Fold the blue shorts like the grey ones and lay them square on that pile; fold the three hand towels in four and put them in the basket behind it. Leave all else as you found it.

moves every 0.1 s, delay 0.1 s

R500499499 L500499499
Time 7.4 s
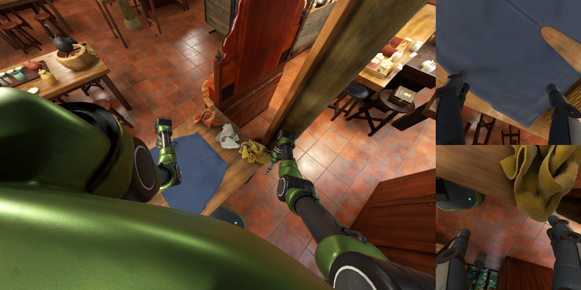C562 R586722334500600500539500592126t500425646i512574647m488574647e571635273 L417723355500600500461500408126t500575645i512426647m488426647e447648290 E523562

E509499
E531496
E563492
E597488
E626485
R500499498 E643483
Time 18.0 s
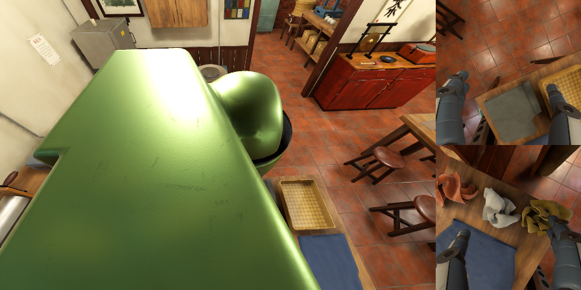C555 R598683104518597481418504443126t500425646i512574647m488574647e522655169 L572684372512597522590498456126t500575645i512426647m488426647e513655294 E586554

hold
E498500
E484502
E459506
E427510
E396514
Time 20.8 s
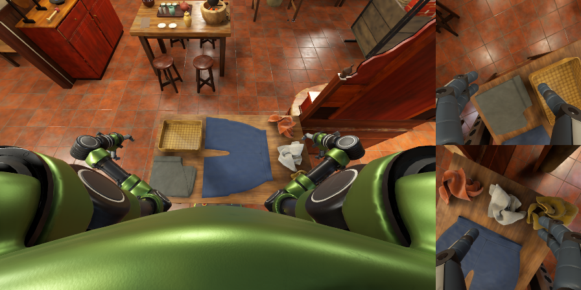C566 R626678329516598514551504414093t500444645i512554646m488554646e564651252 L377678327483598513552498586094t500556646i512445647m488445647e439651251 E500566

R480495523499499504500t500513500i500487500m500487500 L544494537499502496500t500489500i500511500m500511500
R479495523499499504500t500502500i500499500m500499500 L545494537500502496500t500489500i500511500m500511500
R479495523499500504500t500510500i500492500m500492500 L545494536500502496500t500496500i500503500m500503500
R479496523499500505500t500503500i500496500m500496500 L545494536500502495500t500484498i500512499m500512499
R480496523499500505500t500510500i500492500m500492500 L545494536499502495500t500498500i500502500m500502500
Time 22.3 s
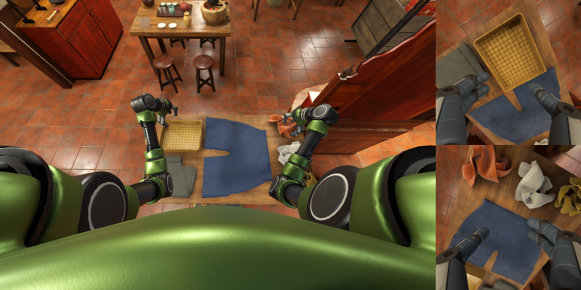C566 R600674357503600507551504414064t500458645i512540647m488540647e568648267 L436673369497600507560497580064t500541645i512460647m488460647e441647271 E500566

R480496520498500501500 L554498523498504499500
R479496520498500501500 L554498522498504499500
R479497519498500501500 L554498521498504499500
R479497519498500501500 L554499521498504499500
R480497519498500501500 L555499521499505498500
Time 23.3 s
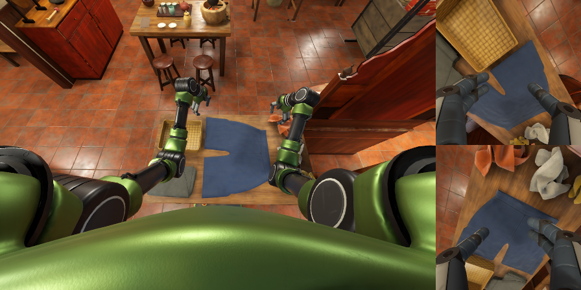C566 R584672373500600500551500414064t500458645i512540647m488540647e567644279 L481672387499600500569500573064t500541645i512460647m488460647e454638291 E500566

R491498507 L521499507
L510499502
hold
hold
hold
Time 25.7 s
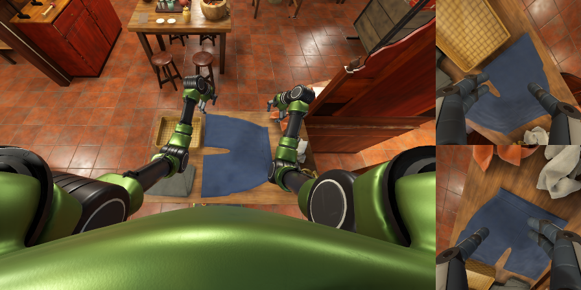C566 R581674375500600500551500414064t500458645i512540647m488540647e567643281 L486674389500600500570500572064t500541645i512460647m488460647e456636293 E500566

R499527499e501527502 L500527499e500526502
R499525499e501526502 L499526499e500526502
R499526499e501526502 L499526499e500526501
R500525499e501526502 L499525499e500526502
R500526499e501526502 L499526499e500526501
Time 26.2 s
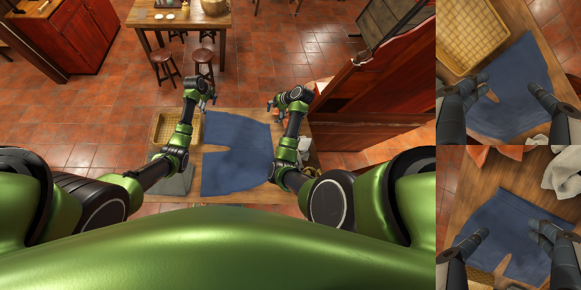C566 R581674375500600500551500414064t500458645i512540647m488540647e567642281 L486674389500600500570500572064t500541645i512460647m488460647e456635294 E500566

R500526499e501526502 L499526499e500526501
R499526499e500526502 L499526499e500526501
R499526499e500526502 L499526499e500526501
R499525499e500526502 L500525499e500526502
R499525499e500526502 L500525499e500526502
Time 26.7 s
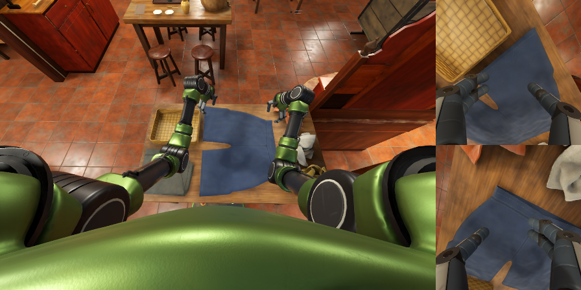C566 R582674375500600500551500414064t500458645i512540647m488540647e567642281 L486674389500600500570500572064t500541645i512460647m488460647e456635294 E500566

R499525499e501526502 L500525499e500526501
R499526499e500526502 L499526498e500526501
R500525499e501526502 L499525498e500526501
R500522499e501526503 L499522499e500526502
R500516499e501522504 L499517499e500522503
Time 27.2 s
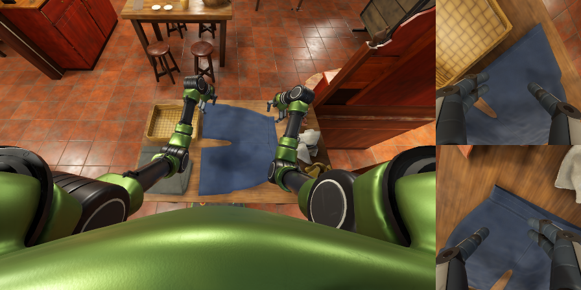C566 R582674375500600500551500414064t500458645i512540647m488540647e567643281 L486673389500600500570500572064t500541645i512460647m488460647e456636294 E500566

R499509499e501514503 Le500514503
hold
hold
L500500499
hold
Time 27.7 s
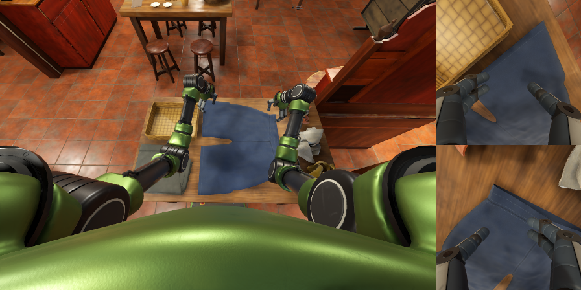C566 R581672375500600500551500414064t500458645i512540647m488540647e567643281 L486672389500600500570500572064t500541645i512460647m488460647e456636294 E500566

hold
hold
R500502501 L499503505
R501506504 L498506511
R502511508 L497511521
R502514512 L497515528
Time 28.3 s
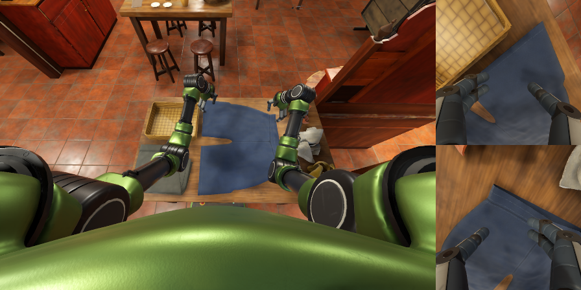C566 R582673376500600500551500414064t500458645i512540647m488540647e567643282 L486673391500600500570500572064t500541645i512460647m488460647e456635295 E500566

R502517514 L496517534
R502518514 L496518535
R502518513 L496518536
R502517513 L496517534
R502514511 L497514529
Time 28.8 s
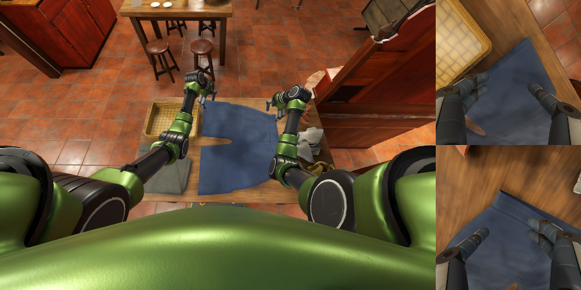C566 R583681382500600500551500414064t500458645i512540647m488540647e568641285 L485681405500600499570501572064t500541645i512460647m488460647e457624309 E500566

R501511509 L497511522
R501507505 L498507513
hold
hold
hold
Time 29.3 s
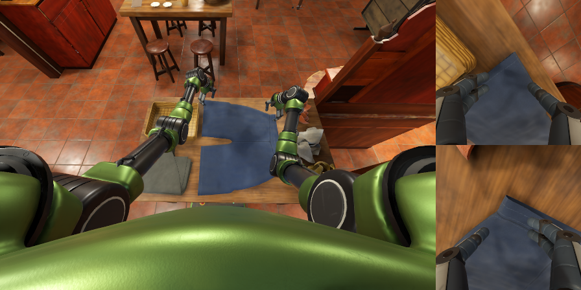C566 R584685385500600500551500414064t500458645i512540647m488540647e568640287 L484685413500600500570500572064t500541645i512460647m488460647e458617315 E500566

hold
R499499499
hold
R499501499 L500501498
R500503499 L502503498
R501505499 L503505498
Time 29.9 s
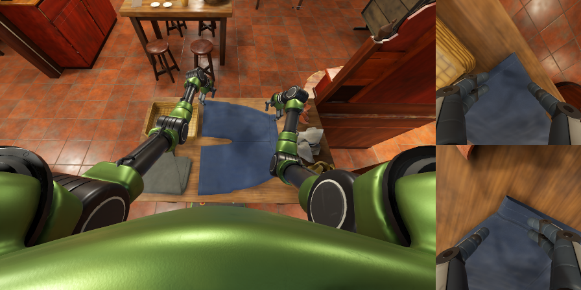C566 R583685385500600500551500414064t500458645i512540647m488540647e568640287 L484685413500600500570500572064t500541645i512460647m488460647e458617316 E500566

R501506499 L503505498
R501506499 L503505497
R501506499 L503505497
R501506499 L503506497
R501506499 L503506497
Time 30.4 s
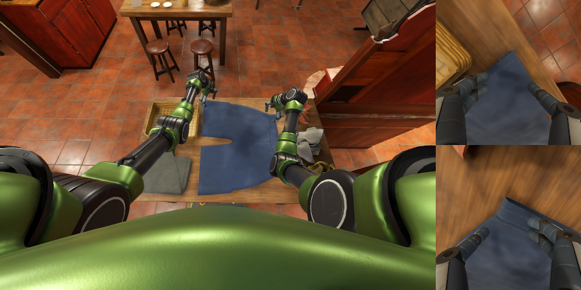C566 R584688385500600500551500414064t500458645i512540647m488540647e569640287 L486688413500600500570500572064t500541645i512460647m488460647e458616316 E500566

R501506499 L503506498
R500506499 L502506498
R500506499 L502506498
R500507499 L501506498
R500506499 L500505498
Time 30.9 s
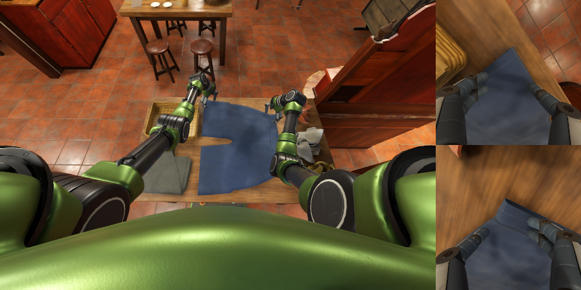C566 R584691385500600500551500414064t500458645i512540647m488540647e569640287 L487691412500600500570500572064t500541645i512460647m488460647e459615316 E500566

R500506499 L499506498
R499506499 L499506498
R499507499 L499506499
R499507499 L499506498
R499507499 L499506498
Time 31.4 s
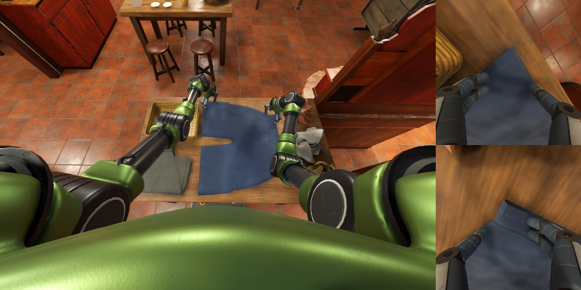C566 R585694385500600500551500414064t500458645i512540647m488540647e569640287 L487694413500600500570500572065t500541645i512460647m488460647e459613318 E500566

R499507499 L499506498
R499499499 L499498498
Ri500501500m500501500
hold
hold
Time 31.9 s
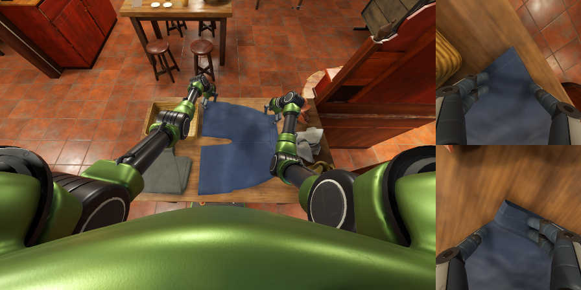C566 R585694385500600500551499414065t500458645i512540646m488540646e569640287 L487694413500600500570500572065t500542645i512460646m488460646e460612319 E500566

hold
hold
L499499498
R500501499 L499501498
L499502498
R499502499 L499503498
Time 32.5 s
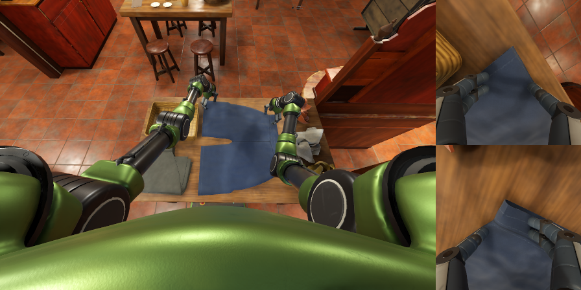C566 R585694385500600500551500414065t500458645i512541646m488541646e569640287 L487694413500600500570500572065t500542645i512460646m488460646e459613318 E500566

hold
hold
L499502498
R499502499i500501501m500501501
hold
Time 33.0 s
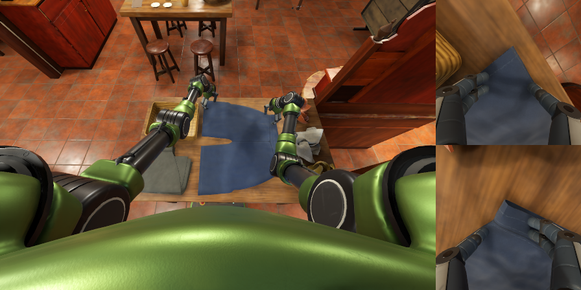C566 R585694386500600500551499414065t500458645i512540647m488540647e569640288 L487694413499600500570501572065t500542645i512460647m488460646e460612320 E500566

Li500500501
hold
R500503499
hold
Li500499501
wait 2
R499503499500500500500
R499502499 Lm500499501
Ri500501500 L499503498500500500500i500499500
R499502499500500500500
hold
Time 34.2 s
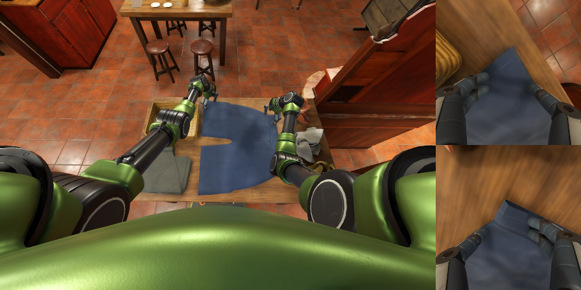C566 R585694386501600499551499414065t500458645i512540647m488541647e569640288 L487694413499600500570501572065t500542645i512459647m488459647e460612320 E500566

R499503499
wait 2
Rt500505500i500495500m500495500 L499502498t500495500i500505500m500505500
hold
Lt500495500
Rt500505500i500495500m500495500 Lt500495500i500505500m500505500
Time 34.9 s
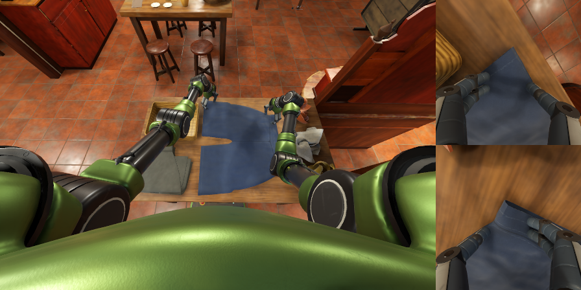C566 R585694386501600499551498414060t500461645i512539647m488539647e569640289 L487694413499600499570501572059t500538645i512462647m488462647e460611320 E500566

R500502499t500505500i500495500m500495500 Lt500495500i500505500m500505500
Rt500505500i500495500m500495500 L499503498t500495500i500505500m500505500
Rt500505500i500495500m500495500 Lt500495500i500505500m500505500
R499503499t500505500i500495500m500495500 Lt500495500i500505500m500505500
Rt500505500i500495500m500495500 Lt500495500i500505500m500505500
Rt500505500i500495500m500495500 L499502498t500495500i500505500m500505500
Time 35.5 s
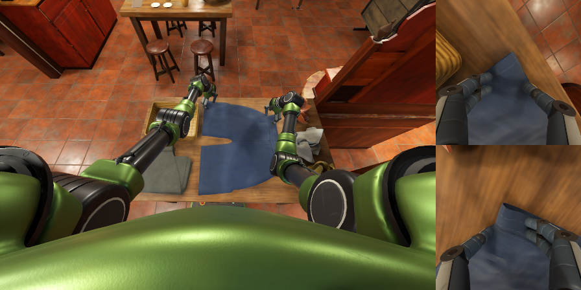C566 R585694386501600499551498414051t500467645i512535647m488535647e569640288 L487694413499600500570501572050t500532646i512466647m488465647e460611320 E500566

R499502500t500505500i500495500m500495500 Lt500495500i500505500m500505500
Rt500505500i500495500m500495500 Lt500495500i500505500m500505500
Rt500505500i500495500m500495500 L500503498t500495500i500505500m500505500
Rt500505500i500495500m500495500 Lt500495500i500505500m500505500
R499503499t500505500i500495500m500495500 Lt500495500i500505500m500505500
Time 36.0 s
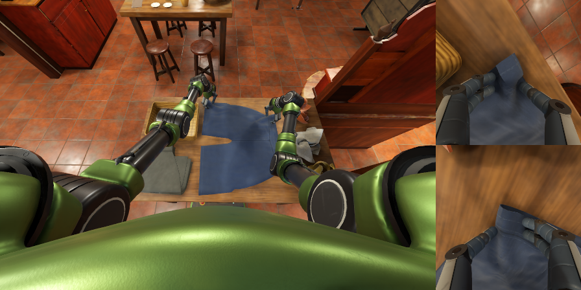C566 R585694386501600499551498414041t500473646i512531647m488532647e569640288 L487694413499600500570501572038t500526646i512471647m488470647e460611320 E500566

Rt500505500i500495500m500495500 L499502497t500495500i500505500m500505500
Rt500506500i500495500m500495500 Lt500494500i500505500m500505500
Rt500506500i500495500m500495500 Lt500494500i500505500m500505500
R499502499t500506500i500495500m500495500 L499503498t500494500i500505500m500505500
Rt500506499i500495500m500495500 Lt500494500i500505500m500505500
